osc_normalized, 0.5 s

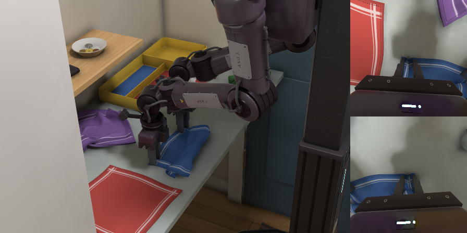R 362 -71 14, 0 0 -100, -7 -100 0, 21. L 360 114 14, 0 0 -100, 14 -99 0, 21. Base. Camera -323 1167 995, 42 -72 -55, -88 -48 -3

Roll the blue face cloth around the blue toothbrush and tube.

[0.001, -0.002, 0.000, -0.006, 0.001, -0.001, 0.79, -0.002, -0.002, 0.000, 0.004, -0.004, 0.003, 0.77, 0.000, 0.000, 0.000]
